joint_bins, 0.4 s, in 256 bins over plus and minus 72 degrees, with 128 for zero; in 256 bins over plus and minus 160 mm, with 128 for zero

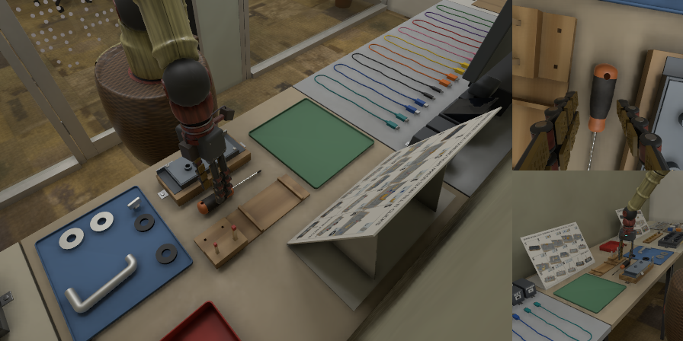R joints 28 -4 53 92 2 34 61, 479 -233 887, 10 -3 -99, -100 0 -10, 47. Torso joints 185. Base. Camera 826 -517 1479, -39 50 -77, 80 60 -1

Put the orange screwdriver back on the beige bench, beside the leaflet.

128 129 128 128 130 127 143 90 128 128 128 128
